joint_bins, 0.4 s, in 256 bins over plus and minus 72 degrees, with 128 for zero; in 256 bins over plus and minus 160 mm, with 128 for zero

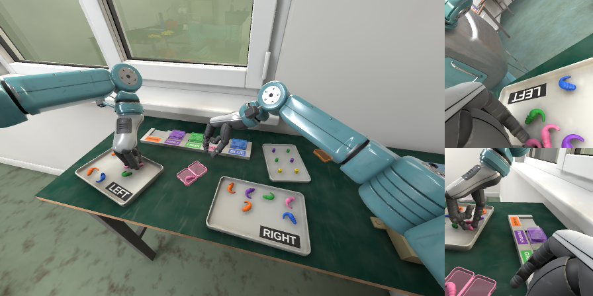R joints 103 2 -69 59 105 -66 0, 599 131 41, -50 29 -82, 50 87 0, 6, tips 15 32 124, 15 62 126, 6 44 74. L joints 127 53 -106 84 128 -107 -125, 522 329 20, 0 0 -100, 93 37 0, 0, tips 15 -35 125, 16 -57 126, 6 -44 74. Torso joints 47. Base. Camera 283 19 357, 72 17 -67, 23 -97 0

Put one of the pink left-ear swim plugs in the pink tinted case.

128 128 128 128 128 128 128 14 128 128 128 128 128 128 128 128 128 134 128 125 128 133 127 133 0 129 125 127 128 130 127 128 128 125 128 128 128 128
